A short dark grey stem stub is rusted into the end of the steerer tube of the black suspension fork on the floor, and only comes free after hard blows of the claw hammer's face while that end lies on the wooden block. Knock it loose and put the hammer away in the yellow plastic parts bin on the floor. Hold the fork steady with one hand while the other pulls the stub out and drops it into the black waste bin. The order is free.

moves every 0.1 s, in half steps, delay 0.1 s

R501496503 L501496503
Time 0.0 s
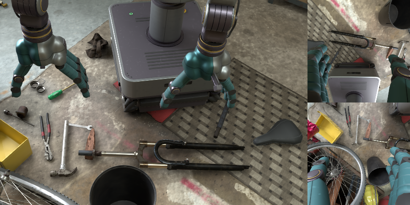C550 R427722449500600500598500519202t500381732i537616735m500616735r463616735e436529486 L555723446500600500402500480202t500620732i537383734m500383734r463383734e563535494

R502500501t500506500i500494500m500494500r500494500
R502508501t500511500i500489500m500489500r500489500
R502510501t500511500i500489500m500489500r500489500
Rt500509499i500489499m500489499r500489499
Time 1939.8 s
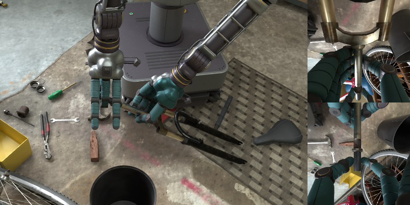C550 R470748461492598484513485402019t500470732i537662709m500518735r463664707e498553471 L506775464443581486509489401000t500514731i537495734m500491734r463491734e614614506

Rm500494500
Rt500505498i500501499m500495497r500499500
Rt500510497i500497502m500488494r500495504
Rt500515495i500492507m500481491r500490508
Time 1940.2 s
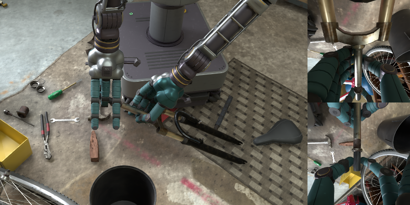C550 R470748461492598484513485402016t500471732i537662709m500514735r463663708e498553471 L506775464443581486509489401000t500514731i537495734m500491734r463491734e614614506

Rt500515495i500489509m500480491r500490508
Rt500515495i500491507m500479491r500490508
Ri500492506m500479490r500490507
Rt500515495i500493505m500478490r500489507
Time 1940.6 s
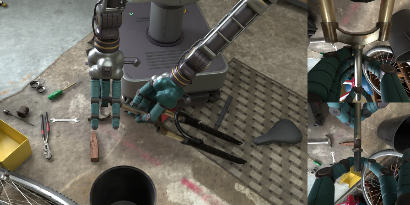C550 R470748461492598484513485402011t500474731i537649720m500513734r463652717e498553471 L506775464443581486509489401000t500514731i537495734m500491734r463491734e614613506

Ri500495503r500489507
Rt500511496i500498501m500483493r500494504
Rt500503499i500502499m500494498r500502499
Rt500498500i500504498m500502500r500507496 Lt500484493
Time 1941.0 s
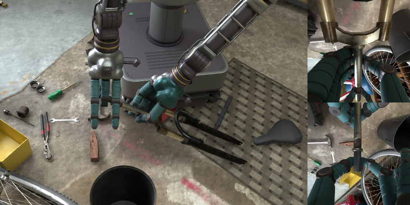C550 R470749461492598484513485402003t500477730i537643723m500509733r463641724e498554471 L506775464443581486510489401000t500513730i537498733m500490734r463493733e614613506

Rt500495501m500506501 Li500507497
Rt500495501m500505501 Lm500510497
Rt500496500m500504500r500501499
Rt500493500i500506496m500508500r500503497 Lm500510496
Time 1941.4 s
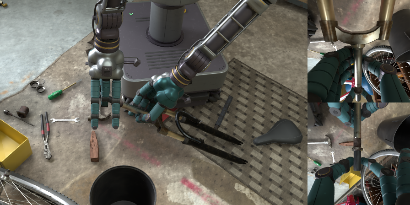C550 R470748461492598484513485402015t500472732i537644723m500515734r463648720e498553471 L506775464443581486509489401000t500513731i537498733m500490734r463493733e614613506

Rt500491500i500513490m500513500r500510493 Li500508497
Ri500513490r500513490
Rt500498500i500514489r500511491 Lr500507497
Rt500502500i500510492r500505495 Li500508496
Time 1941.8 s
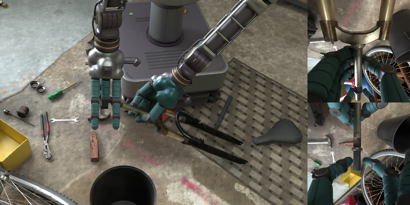C550 R470748461493598484513485402035t500464732i537655715m500527734r463658712e498553471 L506775464443581486509489401000t500513731i537498733m500490734r463493733e613613506

R503492503t500504500r500504496
R505488504t500502500i500504496m500498500r500508493
Rt500504500m500496500
Rt500504500
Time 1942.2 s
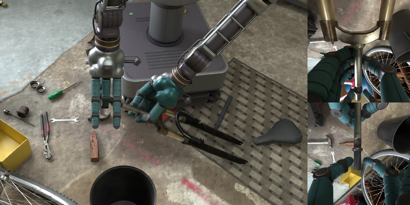C550 R471747461493598484513485402033t500466732i537663707m500527734r463658712e498553471 L506775464443581486510489401000t500513731i537498733m500490734r463493733e613613506

Rt500504500m500496500
Rt500504500m500496500
Rt500504500m500496500
Rt500499500m500496500
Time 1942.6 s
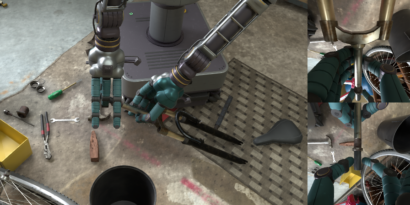C550 R471747461492598484513485402024t500470732i537664706m500522734r463662709e498552471 L506775464443581486510489401000t500513731i537498733m500490734r463493733e614613506

Rm500496500 Lm500510496
Rm500496500
Rm500496500
Rm500496500
Rt500503499i500499501m500497499r500502498
Rt500509497i500492507m500489495r500498502
Ri500490508m500489495r500491508
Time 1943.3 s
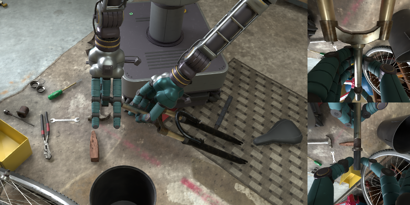C550 R471747461493598484513485402019t500469732i537664707m500516734r463662709e498552471 L506775464443581486510489401000t500513731i537498733m500490734r463493733e614613506

Ri500490508m500489495r500487510
Rt500508498i500490508m500488496r500487510
Ri500490507m500488495r500490507
Rt500509498i500489507m500487495r500489507
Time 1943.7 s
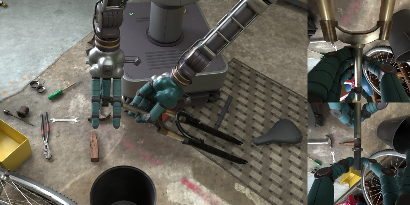C550 R471747461492598484513485402016t500471731i537652717m500516734r463648720e498552471 L506775464443581486510489401000t500513731i537498733m500490734r463493733e614613506

Rt500509497i500489507m500486494r500491506
Rt500510497i500489507m500485494r500491505
Ri500489506m500484494r500493504
Rt500511496i500489506m500483493
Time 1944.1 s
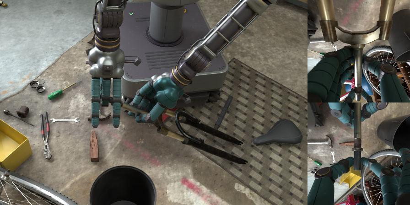C550 R471747461492598484513485402016t500472731i537638726m500516734r463637727e498552471 L506775464443581486510489401000t500513731i537498733m500490734r463493733e614613506

Ri500490505r500495502
Ri500491504m500482492
Rt500511496r500496502
Rt500512496m500481492r500494502
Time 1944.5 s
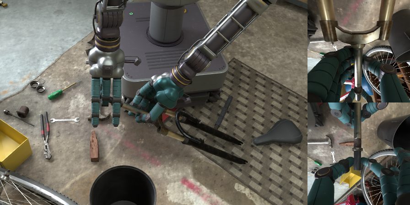C550 R471747461492598484513485402015t500472731i537625732m500516734r463631730e498552471 L506775464443581486510489401000t500513731i537498733m500490734r463493733e614613506

hold
Rt500509497m500485494r500497501
Rt500503499m500495498r500503499
Rt500499500m500501500r500505498
Rt500499500m500501500
Rt500498500m500501500
Rt500498500m500502500r500501500
Rt500495500i500508497m500506500r500507497
Rt500495500i500523488m500510500r500519489
Ri500527485r500522486
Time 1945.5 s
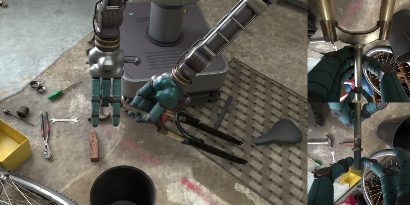C550 R471747461492598484513485402023t500468731i537625732m500520734r463632729e498552471 L506775464443581486510489401000t500513731i537498733m500490734r463493733e614613506

Rt500499500i500527482r500520486
Rt500502500i500519486r500516487
R504492502t500504500i500512490r500511491
R506490502t500502500i500507494m500497500r500508493
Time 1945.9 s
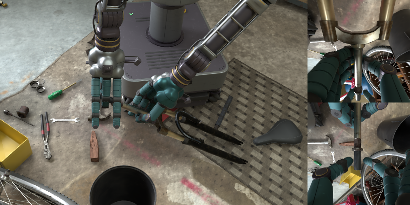C550 R471747461493598484513485402034t500465732i537657713m500528734r463656713e498552471 L506775464443581486510489401000t500513731i537498733m500490734r463493733e614613506

R504490502t500504500m500495500
Rt500504500
Rm500495500
Rt500499500m500495500
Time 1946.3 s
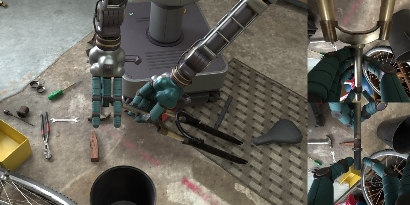C550 R471746461492598484513485402027t500469732i537662709m500524734r463664707e499551471 L506775464443581486510489401000t500513731i537498733m500490734r463493733e614613506

Rm500495500 Lr500507498
Rm500495500
Rt500499500m500495500
Rm500495500 Lt500484492i500509496r500507497
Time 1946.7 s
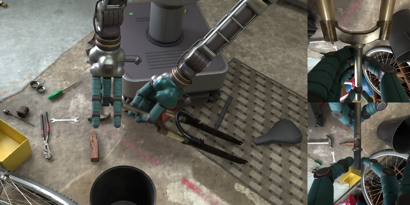C550 R471746461492598484513485402023t500468732i537662708m500519735r463664707e499551471 L506775464443581486510489401000t500513731i537498733m500490734r463493734e614613506

Rt500504499i500501499m500495498r500499501 Lm500511496
Rt500512496i500497502m500485493r500493506
Rt500519494i500492507m500475488r500490508
Rt500519493i500489509m500474487r500490508
